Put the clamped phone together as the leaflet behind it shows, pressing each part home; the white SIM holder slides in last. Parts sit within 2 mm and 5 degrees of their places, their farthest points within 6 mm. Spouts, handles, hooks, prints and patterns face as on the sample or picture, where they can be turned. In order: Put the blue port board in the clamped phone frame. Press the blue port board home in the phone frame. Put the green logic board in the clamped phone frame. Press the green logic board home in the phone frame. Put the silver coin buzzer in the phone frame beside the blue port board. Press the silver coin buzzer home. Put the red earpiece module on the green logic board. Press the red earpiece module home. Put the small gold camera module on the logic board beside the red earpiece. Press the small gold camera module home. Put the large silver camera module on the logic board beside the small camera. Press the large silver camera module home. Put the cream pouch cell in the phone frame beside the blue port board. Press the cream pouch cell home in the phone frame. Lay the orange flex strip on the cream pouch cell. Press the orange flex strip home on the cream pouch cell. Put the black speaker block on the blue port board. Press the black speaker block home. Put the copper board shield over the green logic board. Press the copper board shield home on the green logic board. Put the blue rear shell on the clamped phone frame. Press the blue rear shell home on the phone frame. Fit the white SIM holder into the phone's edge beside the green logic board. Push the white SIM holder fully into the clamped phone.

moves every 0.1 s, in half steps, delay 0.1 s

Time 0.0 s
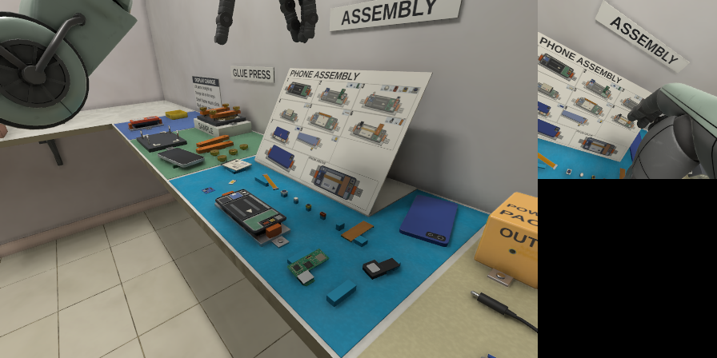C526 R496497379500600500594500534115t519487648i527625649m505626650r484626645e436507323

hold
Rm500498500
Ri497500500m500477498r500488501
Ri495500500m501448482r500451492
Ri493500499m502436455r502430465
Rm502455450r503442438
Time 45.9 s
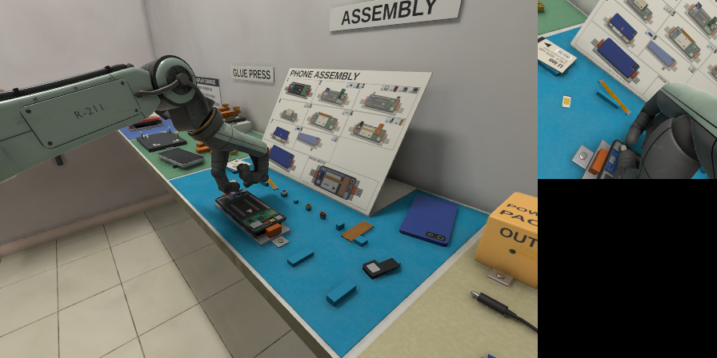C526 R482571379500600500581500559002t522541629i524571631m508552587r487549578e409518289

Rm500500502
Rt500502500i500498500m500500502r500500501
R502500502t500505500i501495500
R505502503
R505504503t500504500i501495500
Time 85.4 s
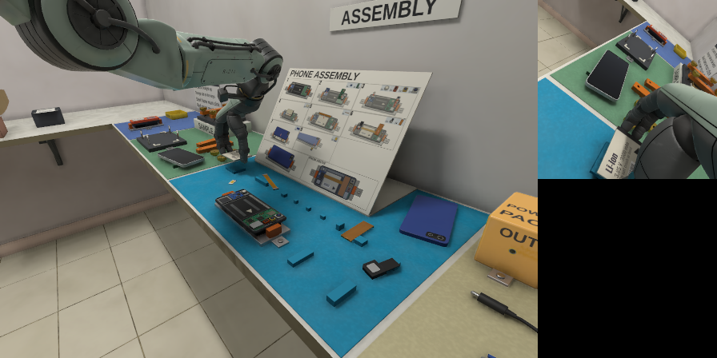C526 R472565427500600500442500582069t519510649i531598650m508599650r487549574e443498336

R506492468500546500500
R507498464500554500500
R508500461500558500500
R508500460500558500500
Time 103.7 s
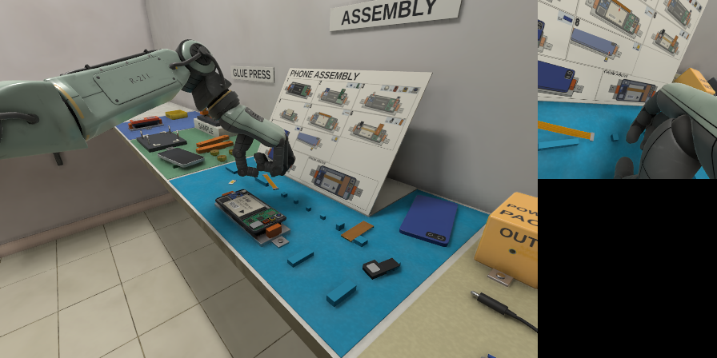C526 R495568386499600499600501497010t523533628i524573630m508552588r487549579e421515309

R516506525502478500500t500504500m500500501r500500501
R513508524502480498500t500501500i500499500
R513510522502482498500t500502499i500497499m500500498r500500498
R510510516502484500500t500502500i500501500m500501500r500500501
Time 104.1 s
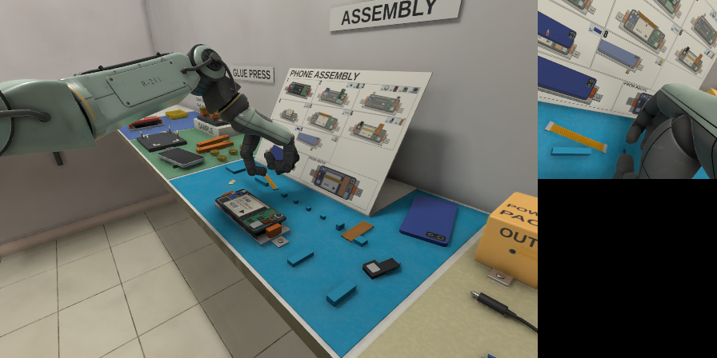C526 R499570392500600499599500513007t523536628i524573630m508552589r486549579e422514311

R507512515502486500500m500500501r500500501
R506512511500490500500
R506514507500494500500
R503512505502496500500
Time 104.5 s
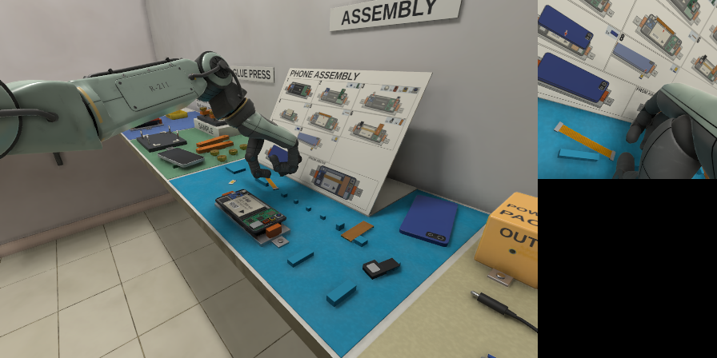C526 R500572394500600499598500521006t523538629i524575631m508552590r486549580e424513312

R500510502
R500506500
R500504500500500500500
hold
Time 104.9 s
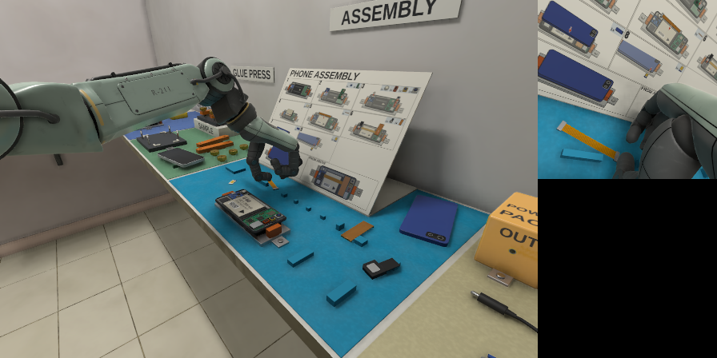C526 R500574394500600500598500522006t523538629i524575631m508552590r486549580e424513312

hold
R500506500
R500514498
R500522498
R500526500
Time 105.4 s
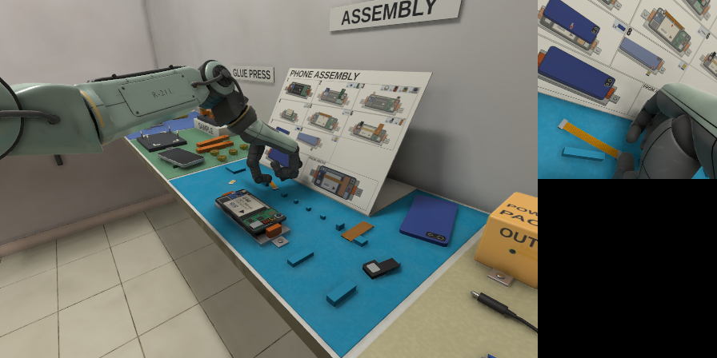C526 R500576394500600500598500522006t523538629i524575631m508552590r486549580e424513312

R500522500
R500516500
hold
Ri500500501
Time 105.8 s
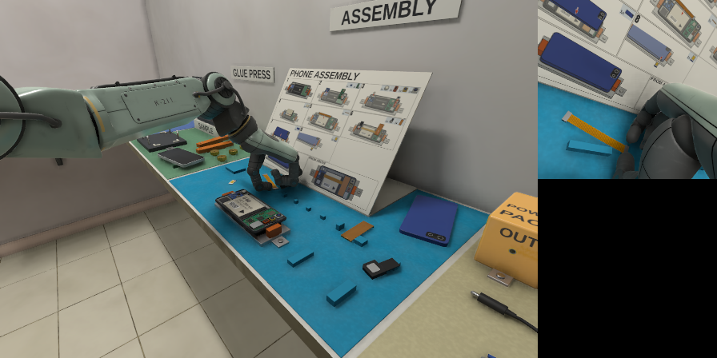C526 R500580394500600500598500522006t523538629i524574630m508552590r486549580e424513312

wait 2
Rt500503500i500497500
Rt499504500i500495500
hold
Rt500503500i501496501
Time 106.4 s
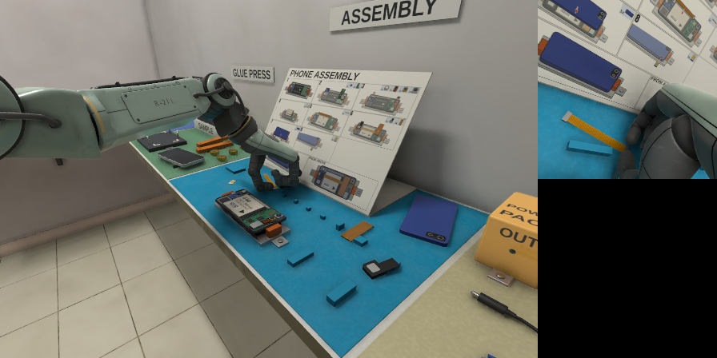C526 R500580394500600500598500522000t522542629i524570630m508552590r486549580e424513312

Rt500503500i500496501
Rt501498500i500500501
Rt500501499i500499499m500500499r500500499
Rt501503497i501497497m500500496r500500496
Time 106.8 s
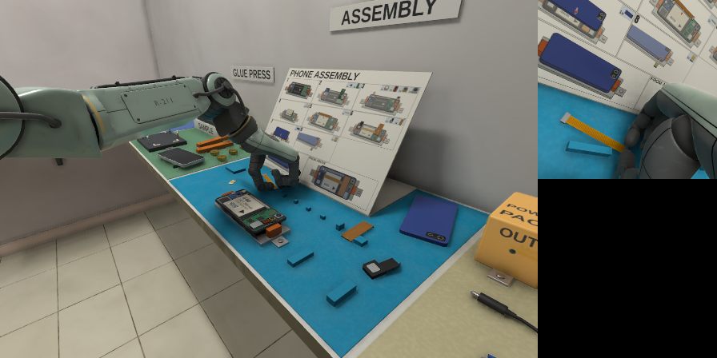C526 R500580394500600500598500522000t522541629i525569630m508552590r486549580e424513312

Rt501507497i501494497
Ri501494498m500500496r500500496
R500500500m500500496r500500497
R500496500m500500496r500500497
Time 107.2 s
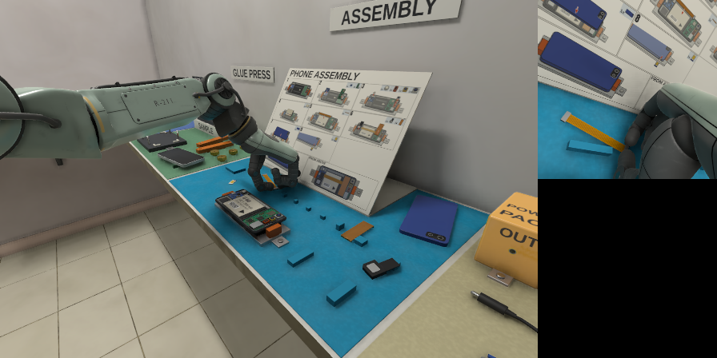C526 R500580394500600500598500522000t522542629i525569630m508552584r486549575e424513312

R500488500m500500496r500501497
R500478500m500500496r500501497
R499460494500498500500
R496438482500494500500t500505498m500500496r500501497
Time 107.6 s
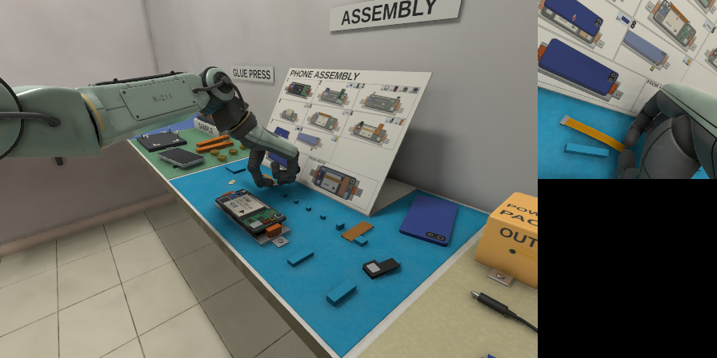C526 R500575394500600500597500523000t522542629i525569631m508552579r486550571e423514311

R493440458500490500500i501495498m500501497r500501497
R487460429500482500500
R483480410500478500500t501506497i501494497m500501499r500501498
R482494404498476500500t501507497
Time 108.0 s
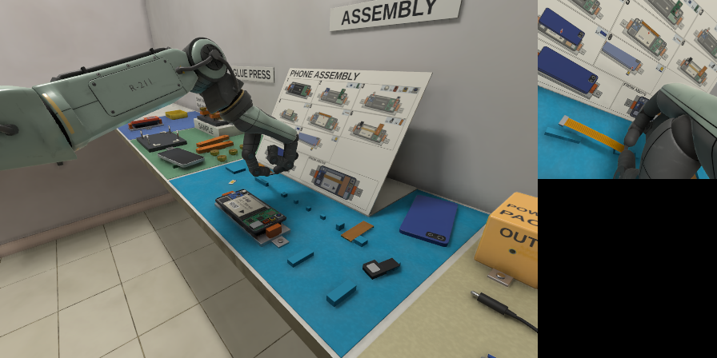C526 R497565380501600500594499534000t522542629i525568631m508553576r486551568e416517299

R483500410498476500500
R485504421500480502500
R489508437500484502500
R492514451498488500500
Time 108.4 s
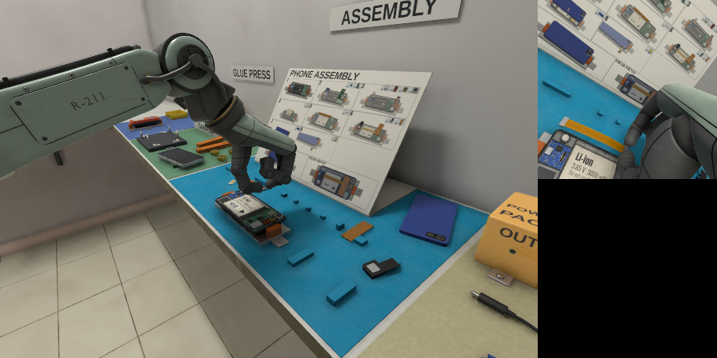C526 R494566363500600500587500549000t522542629i525568631m508554576r486551567e406518286

R495516468
R497516486500498500500
R499512496500498500500t501506497i501495497
R500506498t500504498i500497498
